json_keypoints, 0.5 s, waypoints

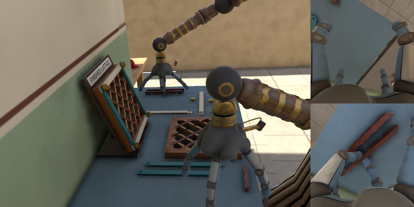R 763 -428 25, 0 0 -100, -1 100 0, 6, tips 0 -13 178, 141 0 161, 0 12 179, -139 0 161. L 479 561 170, 0 0 -100, -94 34 0, 195, tips 0 110 179, 110 0 179, 0 -110 179, -110 0 179. Base. Camera 527 1216 713, 16 -89 -42, -99 -14 -9
{"right": {"points": [763.0, -428.1, 145.2, 762.9, -440.9, 25.1, 762.8, -414.8, 25.2], "thumb": [0.0, -13.2, 178.3], "index": [141.4, 0.0, 161.1], "middle": [0.3, 12.5, 178.5], "ring": [-139.2, 0.3, 161.0]}, "left": {"points": [479.4, 561.0, 289.9, 377.8, 597.9, 170.2, 580.5, 524.9, 169.6], "thumb": [0.0, 109.7, 178.8], "index": [109.8, 0.0, 178.8], "middle": [0.0, -109.8, 178.8], "ring": [-109.8, 0.0, 178.8]}, "base": [0.0, 0.0, 0.000]}

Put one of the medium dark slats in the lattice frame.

{"right": {"points": [754.5, -412.9, 191.5, 754.3, -422.7, 71.5, 754.2, -402.7, 71.6], "thumb": [0.0, 0.5, 170.1], "index": [141.6, 0.0, 161.0], "middle": [0.5, -7.7, 166.3], "ring": [-140.6, 0.3, 159.7]}, "left": {"points": [479.3, 561.0, 290.0, 377.8, 597.8, 170.2, 580.5, 524.8, 169.7]}}
